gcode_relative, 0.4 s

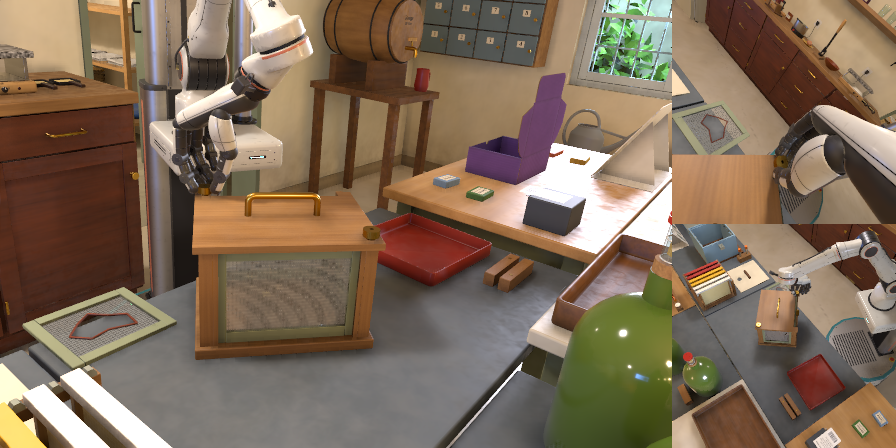R 584 -158 945, -1 1 -100, -75 -66 0, 18, tips 19 47 176, 31 87 178, 5 87 178, -18 80 173, -39 83 155. Base. Camera 1534 -450 1282, -79 48 -38, 49 87 8

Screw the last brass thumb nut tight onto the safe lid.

G91 G1 X-0.2 Y-0.4 Z-0.1 A-0.1 B0.3 C-12.8 S2.8
M100 (thumb) 1.5 0.8 0.7
M100 (middle) -0.8 -1.0 -0.6
